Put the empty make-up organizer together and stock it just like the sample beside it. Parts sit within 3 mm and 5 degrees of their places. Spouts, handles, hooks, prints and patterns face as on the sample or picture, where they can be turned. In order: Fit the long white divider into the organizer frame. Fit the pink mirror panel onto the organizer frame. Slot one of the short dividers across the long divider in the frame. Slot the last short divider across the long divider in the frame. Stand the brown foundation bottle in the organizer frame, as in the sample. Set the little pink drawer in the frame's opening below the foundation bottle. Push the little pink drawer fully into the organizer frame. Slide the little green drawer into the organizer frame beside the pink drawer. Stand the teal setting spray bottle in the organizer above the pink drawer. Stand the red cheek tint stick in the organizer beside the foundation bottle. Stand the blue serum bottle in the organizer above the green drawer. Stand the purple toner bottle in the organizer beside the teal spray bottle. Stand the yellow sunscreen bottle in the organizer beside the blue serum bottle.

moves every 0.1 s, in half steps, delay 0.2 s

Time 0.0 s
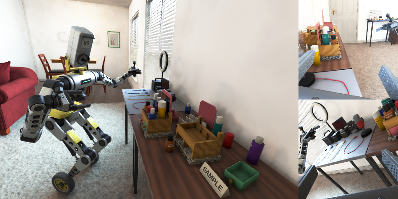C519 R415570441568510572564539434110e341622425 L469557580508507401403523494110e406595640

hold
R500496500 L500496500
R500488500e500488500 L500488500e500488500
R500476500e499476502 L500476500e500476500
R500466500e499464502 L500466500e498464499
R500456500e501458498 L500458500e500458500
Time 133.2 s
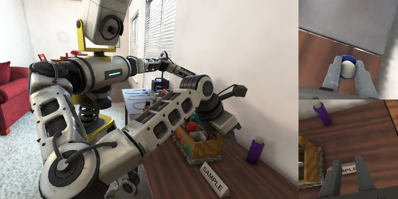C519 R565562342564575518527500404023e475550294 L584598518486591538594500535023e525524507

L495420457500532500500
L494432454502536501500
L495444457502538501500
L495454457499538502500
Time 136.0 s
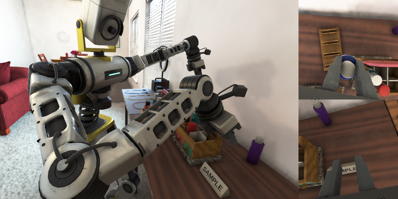C519 R565562342564575518527500404023e476550294 L574541442540592502504500400023e523508505

L487490437500538500500
L487492437498538499500e514484478
L487494437500538500500e515482476
L485496436500538500500e516484472
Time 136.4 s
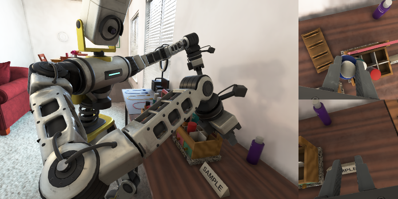C519 R565562342564575518527500404023e476550294 L571539428539591491476501403023e527506501

L486500435500538500500
L487504437500538500500
L486508439499536502500
L484512438497538501500
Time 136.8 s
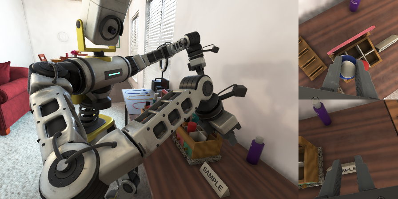C519 R565562342564575518527500404023e476550294 L568539415535592480450501414023e530502495

L485518441498538499500
L486524444500538500500
L487530446500538500500
L487536451500538500500
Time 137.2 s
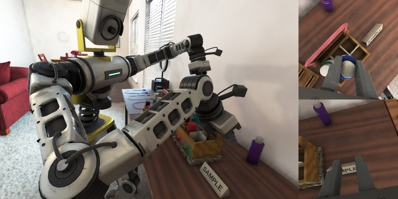C519 R565562342564575518527500404023e476550294 L565542402528591471428500431023e535503489

L488542458500538500500e515514479
L489546465500538500500e514516482
L490552470500538500500e514524487
L491554478498538499500e512528490
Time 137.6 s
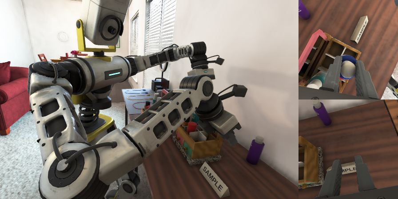C519 R565562342564575518527500404023e475550294 L563550392518592464411500454023e539505482

L493556483497536501500
L494552490500534500500
L494546495500530500500
L496534498500522500500
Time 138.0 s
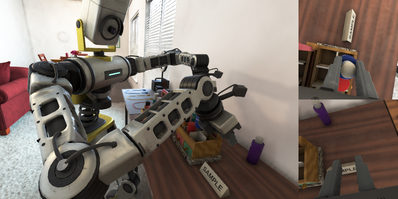C519 R565562342564575518527500404023e475550294 L561562387508591460402500480023e541511480

L498522499500514500500
L500508500500508500500
hold
hold
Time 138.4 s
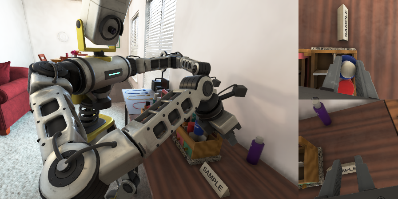C519 R565562342564575518527500404023e475550294 L560569386502591459400500495023e543516479

hold
L500508500
L498520499500498500500
L498538499
L500550500
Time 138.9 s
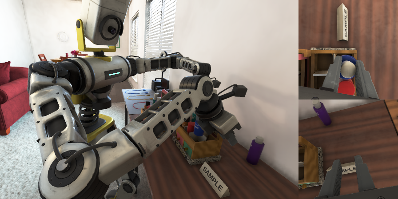C519 R565562342564575518527500404023e475550294 L561569387502591459400500495023e543516479

L500550500
L500540500
L499528502
L500518500
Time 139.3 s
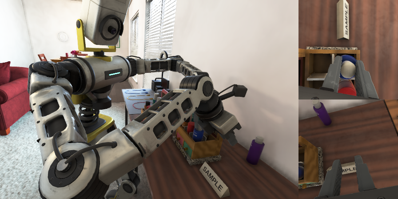C519 R565562342564575518527500404023e475550294 L560580386502591459400500495023e543520479

hold
hold
L500502500500500500512
L500500500
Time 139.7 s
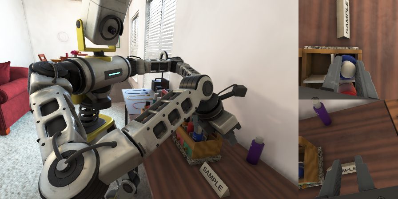C519 R565562342564575518527500404023e475550294 L560583386502591459400500495023e544522478

hold
hold
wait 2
R500490500 L500490500
R500478500 L499476502e498480499
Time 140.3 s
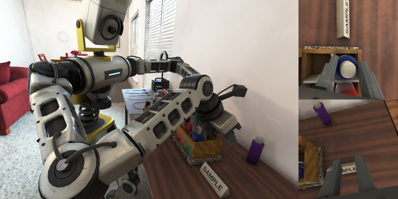C519 R565562342564575518527500404023e475550294 L560583386502591459400500495035e544522478

R499458502 L500458504e496474503
R499444502 L500442504
R500434500 L500430504
R500438500 L500424504
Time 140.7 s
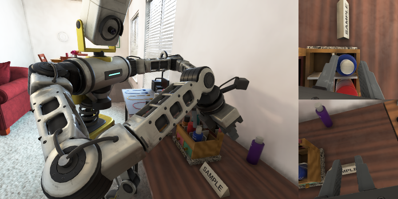C519 R565556342564574518527500404023e477548294 L560577387502591459400500495035e543519479

R500452500 L500414500493500501500
R500470500 L500406496482498500500
R500486500 L502412492476498499500
R500496500498500499500 L500424487476500499500
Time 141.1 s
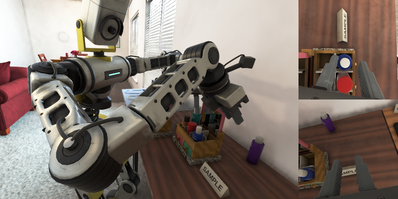C519 R565545342564575518527500404023e480541295 L560562387502590457400500495035e542514481

L501446489483502498500
L501466494487500498500
L499484497
hold
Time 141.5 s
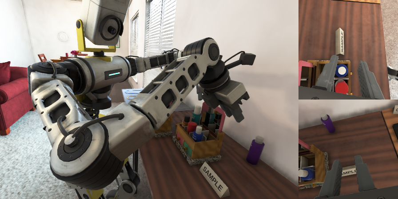C519 R565543342564575518527500404023e481540295 L561545385503582443400500494035e539512485

L501500498
hold
hold
hold
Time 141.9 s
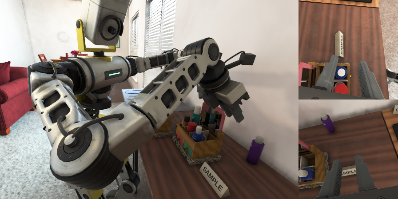C519 R565543342564574518527500404023e481540295 L561544385504581441400500494035e539512486

hold
R501498498
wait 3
B500500503
B500500511
B500500524
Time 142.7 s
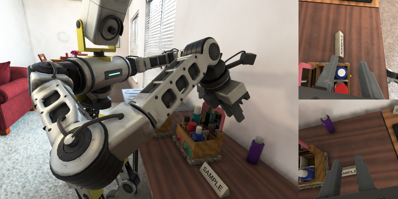C519 R565543342564575518527500404023e481540295 L561544385504581442400500494035e539512486

R501500503 L501500503 B500500537
B500500549
R501500503 B500500559
R501500503 L499500502 B500500567
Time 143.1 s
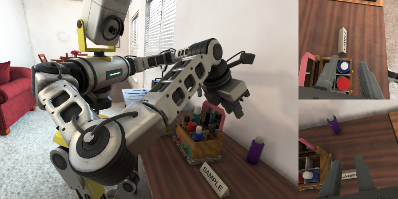C519 R569543350563574522533500406023e488540298 L562544393507581442401500488035e534512492

B500500572
L499500502 B500500576
R500500500 B500500577
B500500576
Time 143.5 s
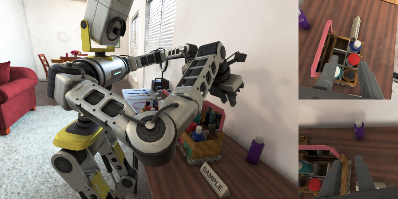C519 R577543376558575534551500414023e508540309 L562544416518581444405500469035e515512508

B500500573
B500500568
B500500560
B500500550
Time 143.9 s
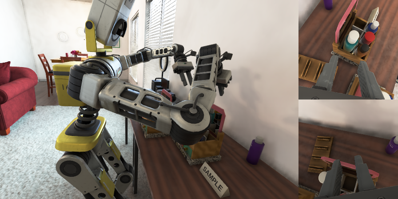C519 R581543407549575546569500427023e528540327 L556544443530581450414500448035e490512522

L501500498 B500500538
R501500498 B500500526
R500500496 B500500514
L502500496
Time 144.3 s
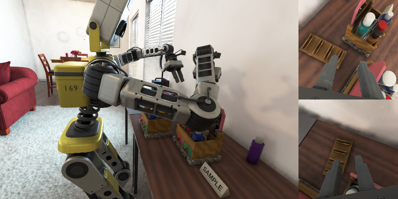C519 R579543429541575552579500439023e539540341 L549544461538581455423500436035e472512528

hold
R501500498
hold
hold
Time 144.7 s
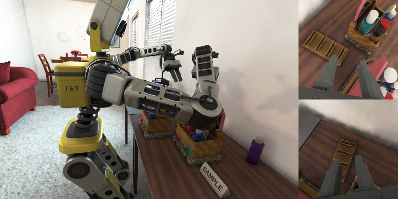C519 R578543432540575554581500441023e540540343 L548544463539581456425500434035e469512529

R501500498
R505504494500504500500
R514510487499508502500
R526518475497516501500
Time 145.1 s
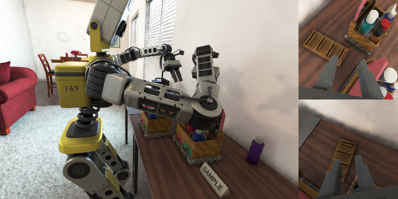C519 R578543431540574553580500441023e540540343 L548544463539581456425500434035e469512529

R539526464496524503509
R548534455496528503500
R555540449498532504508
R557540446497534505500
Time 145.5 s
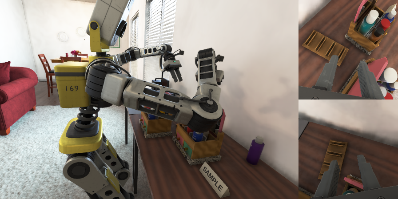C519 R585548425546576546572500430032e540541341 L548544463539581456425500434035e469512529

R558538444497536505508
R555538445495536504500
R555540445496534503504
R555540445498534504500
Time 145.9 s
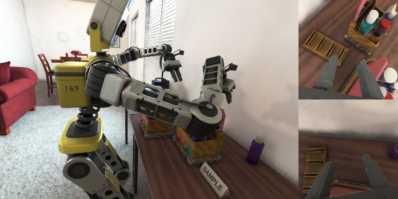C519 R597556414553579532552500414048e539543337 L548544463539581456425500434035e469512529

R555540445498534504500
R550534451498530504500
R541530458498526504500
R529522470500520504500
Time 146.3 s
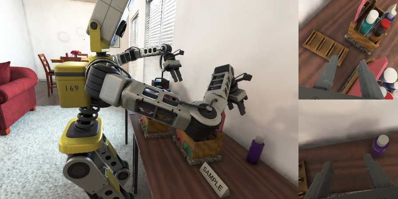C519 R608565402557581517529500404052e538544337 L548544463539581456425500434035e469512529

R518512482499512502500
R508504493
hold
R500500500500500500500
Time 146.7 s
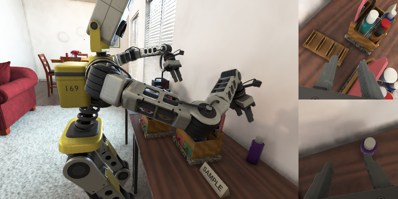C519 R614569396556582510517500401052e538545338 L548544463539581456425500434035e469512529

hold
R501502498
R505508494
R514520485
R525536472500502500500
R536550460
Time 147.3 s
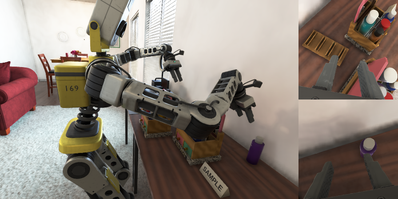C519 R615569396557582510517500401052e538545338 L548544463539581456425500434035e469512529

R542556457500502500500
R541556460500504500500
R535550475
R530542490
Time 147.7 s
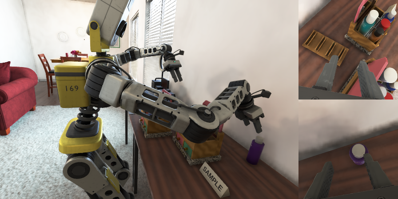C519 R622579388556582509516500401052e537547337 L548544463539581456425500434035e469512529

R523532498
R517524502
R509512500
hold
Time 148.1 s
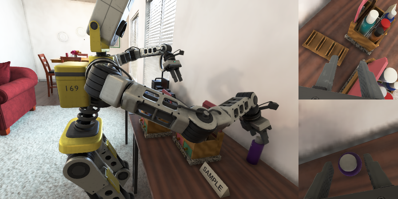C519 R628588385556582508514500401052e537549341 L548544463539581456425500434035e469512529

R500500500
R500500500500500500469
hold
hold
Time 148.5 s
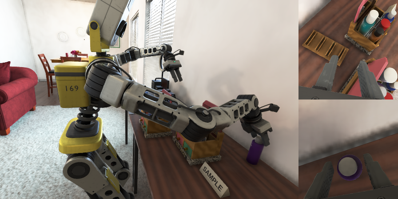C519 R629590385557582508514500401052e538550342 L548544463539581456425500434035e469512529

hold
hold
R500500500500500500493
R500500500500500500504
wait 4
R500486500
R500470500
R496438503501496498500
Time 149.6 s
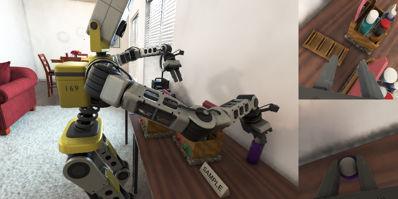C519 R629590385557582508514500401027e538550342 L548544463539581456425500434035e469512529

R488412505500492500500
R478394509500484500500
R469390511501476498500
R462392517501472498500
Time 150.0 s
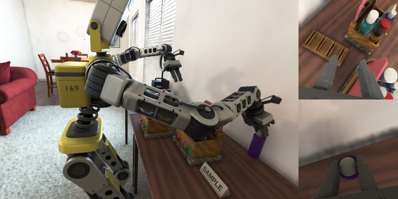C519 R628579386556582509517500401027e539545340 L548544463539581456425500434035e469512529

R457394518500470500500
R449398521500468500500
R443400523501468498500
R437404522500470500500
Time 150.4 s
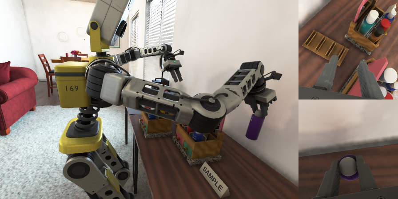C519 R621556389553582520536500407027e539537335 L548544463539581456425500434035e469512529

R434408524500470500500
R427412528500470500500
R420418529502470501500
R412430531502470501500
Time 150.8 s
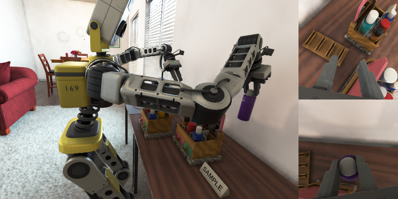C519 R608536393548582531556499417027e539530333 L548544463539581456425500434035e469512529

R405446532501470498500
R401482535500468500500e499510493
R405520532502468501500e495534488
R424564526502470501500
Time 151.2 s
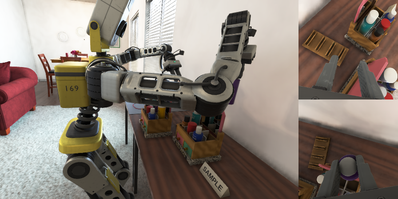C519 R592523399540582540571500429027e539525332 L548544463539581456425500434035e469512529

R446590517500470500500
R467602512499470502500
R483594507501474503500
R491568504502482501500
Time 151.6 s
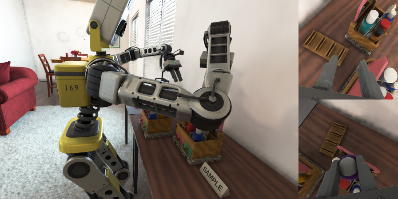C519 R573532405530582549586499449027e537535327 L548544463539581456425500434035e469512529

R496542500500488500500
R497518501
hold
hold
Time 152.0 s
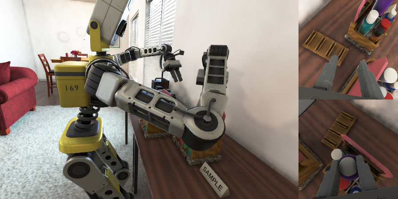C519 R571548406522582553593500463027e533543323 L548544463539581456425500434035e469512529

hold
hold
R500506500
R500520500
R500540500
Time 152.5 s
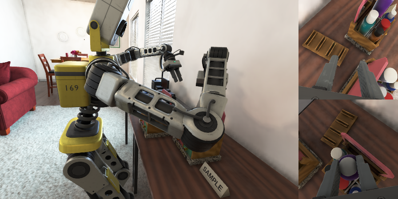C519 R571549406521582553593500463027e533544323 L548544463539581456425500434035e469512529

R500554500
R499562497
R499564497
R498556499
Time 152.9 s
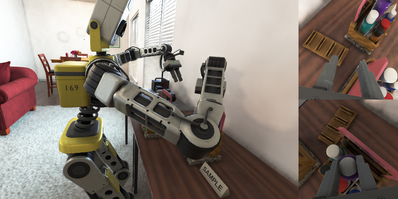C519 R571558407521582553593500463027e531547321 L548544463539581456425500434035e469512529

R500544500
R500528500
R500518500
R498510499
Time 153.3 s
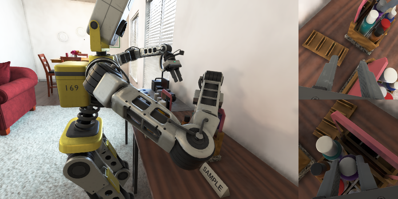C519 R571570406521582553593500463027e527552319 L548544463539581456425500434035e469512529

hold
hold
hold
R500500500500500500511
R500498500
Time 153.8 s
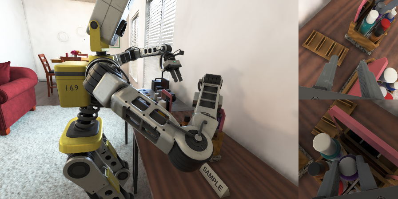C519 R571572406521582553593500463027e527553318 L548544463539581456425500434035e469512529

hold
hold
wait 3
R499488497 L493504510500498500500
R498472495 L482510522500496500506
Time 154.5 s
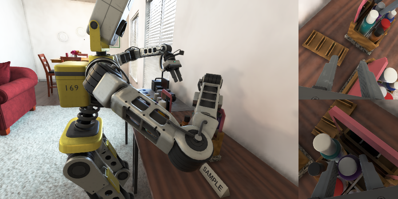C519 R571571406521582553593500463038e527553318 L548544463539581456425500434035e469512529

R500446487 L467520544500494500500
R506428474500502500504 L453530561500492500513
R524432449503510499500 L444542575502488501500
R540450426505516498507 L443554576501488503514
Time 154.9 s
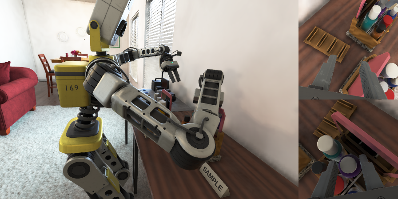C519 R570565405521582553593500463038e528551318 L544546467540581457427500432041e464514532

R553470410506520496500 L447566569501488503500
R555486405506520496506 L453576561502488501500
R558498404505520498500 L465584547502488501500
R558508404504522497505 L477584531500490500500
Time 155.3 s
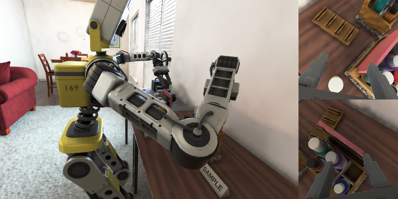C519 R578554391528580554589500454049e525545311 L532557483543582461433500426068e445521537

R558516404505522496500 L490566515499492502500
R556522407505520496500 L496542507
R553528415505520496500 L499518502
R544532426504518497500 L500506500502498501500
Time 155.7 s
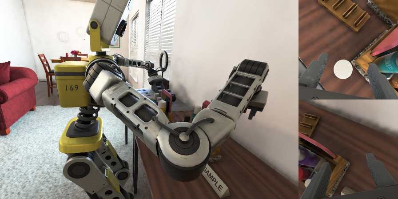C519 R590555370538577551581500441060e517543302 L527574490545582465439500421068e435525537

R532528447502512496500
R519520467501508498500 L500498500500500500500
R507510486
R502502496
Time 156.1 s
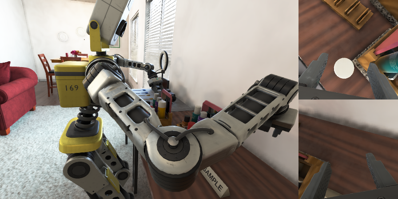C519 R600561355546575549573500432060e513543299 L527576490546582466440500420068e435526537

hold
hold
L498510504
L495522506
L488540510
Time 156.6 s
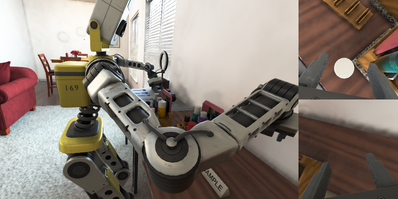C519 R601562353547574548572500430060e513544298 L527576491545582465440500420068e435525537

L488552510
L498552504
L509542496
L512530490
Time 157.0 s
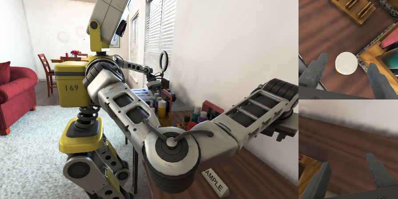C519 R601562353546574548572500430060e513544298 L525584492545582465440500420068e434527537

L510520489
L507512495
hold
hold
